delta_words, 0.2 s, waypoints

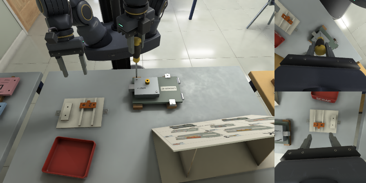R -238 420 389, 6 93 -37, -99 0 -17, 60. L -9 344 435, -2 100 3, 74 0 67, 33. Base. Camera 582, -1 82 58, 100 2 0

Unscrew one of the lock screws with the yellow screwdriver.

R right 0 L left 1 down 1 cw 31 close 10 B500500500
